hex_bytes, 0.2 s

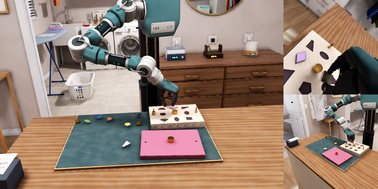R 107 507 1067, -1 100 2, 100 0 9, 12, tips 15 26 124, 15 63 125, 6 45 63, -10 42 56, -22 42 51. Base. Camera 1495, -2 39 92, 100 4 0

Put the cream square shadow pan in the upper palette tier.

7079E281080281085FFFF800800800800800800800800800800800800800800800800800800
